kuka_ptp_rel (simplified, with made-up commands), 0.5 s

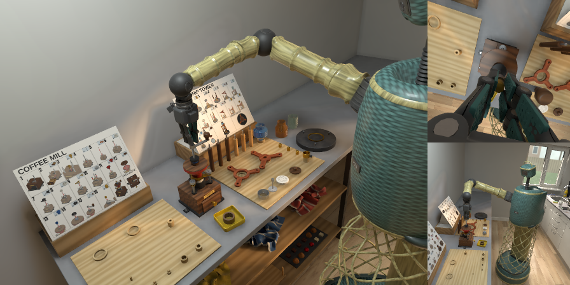R joints 114 50 69 102 -75 -86 96, 746 -269 331, -1 -1 -100, -74 -67 1, 13. Torso joints 705. Base. Camera 585 813 968, 6 -85 -52, -99 0 -11

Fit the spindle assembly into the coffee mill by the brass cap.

PTP_REL {A1 -0.94, A2 0.12, A3 -0.07, A4 0.29, A5 -0.77, A6 0.72, A7 0.22}
GRIP(0.0)
